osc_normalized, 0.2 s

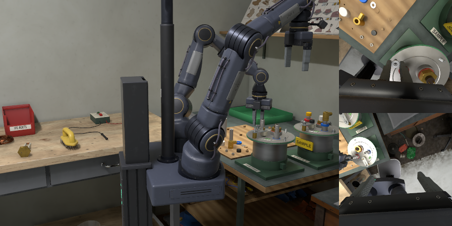R 413 -162 495, 0 0 -100, 0 -100 0, 110. L 432 163 188, 0 0 -100, 79 -62 0, 21. Base. Camera -293 -1360 655, 19 95 -25, 98 -20 -1

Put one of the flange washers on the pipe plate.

[0.000, 0.000, 0.000, 0.000, 0.000, 0.000, -1.00, 0.001, -0.001, -0.024, 0.000, 0.000, 0.000, 0.99, 0.000, 0.000, 0.000]
